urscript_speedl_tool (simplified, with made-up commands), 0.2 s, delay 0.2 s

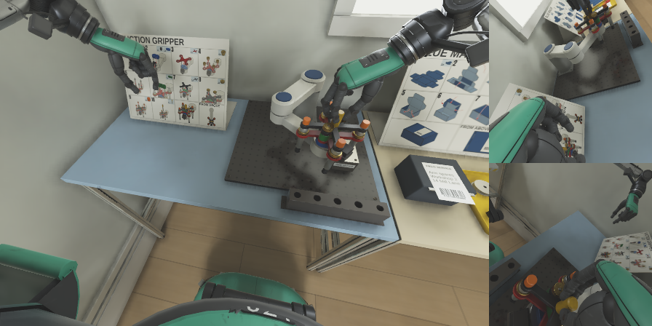R 214 273 339, -2 100 1, -100 -2 5, 11, tips 14 34 124, 25 57 125, 7 63 126, -10 43 56, -22 42 51. L -279 262 464, 0 100 0, -96 0 -27, 21, tips 15 -22 124, 15 -72 126, 6 -43 74, -10 -40 66, -22 -39 60. Base. Head 11 45. Camera 478, -2 80 60, 100 3 0

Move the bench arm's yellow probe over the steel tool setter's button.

right: speedl(in_tool([-0.033, -0.089, -0.002, 0.01, 0.00, -0.09]), a=5)
right: rq_move(255)
right: set_thumb([0.000, 0.000, 0.000])
right: set_index([-0.002, 0.007, 0.005])
right: set_middle([0.000, 0.000, 0.000])
right: set_ring([0.000, 0.000, 0.000])
right: set_little([0.000, 0.000, 0.000])
left: speedl(in_tool([0.000, 0.000, 0.000, 0.00, 0.00, 0.00]), a=5)
left: rq_move(200)
left: set_thumb([0.000, 0.000, 0.000])
left: set_index([0.000, 0.000, 0.000])
left: set_middle([0.000, 0.000, 0.000])
left: set_ring([0.000, 0.000, 0.000])
left: set_little([0.000, 0.000, 0.000])
set_base([0.000, 0.000, 0.00])
set_head([0.00, 0.00])
